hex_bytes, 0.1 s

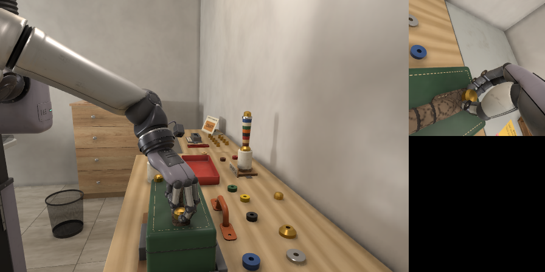R -38 227 405, -1 100 1, 69 1 -72, 16, tips 13 24 105, 20 53 106, 4 52 105, -8 36 47. Base. Camera 1168, 0 21 98, 100 -2 0

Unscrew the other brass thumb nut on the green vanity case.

8008008008068006B0FDE800800800800800800800800800800800800800800800
